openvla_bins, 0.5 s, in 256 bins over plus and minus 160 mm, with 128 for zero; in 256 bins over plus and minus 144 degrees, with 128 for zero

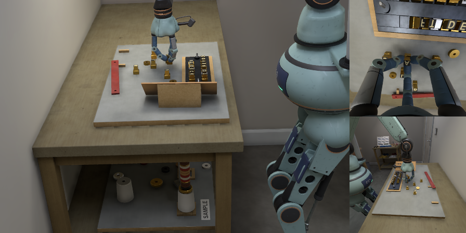R -22 -203 1721, 10 85 52, -45 50 -74, 10, tips 0 -16 147, 11 7 146, -9 4 145. Base. Camera 722, -4 -87 -49

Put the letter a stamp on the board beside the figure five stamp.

127 131 129 128 128 128 0 128 128 128 128 128 128 128 128 128 128 128 128
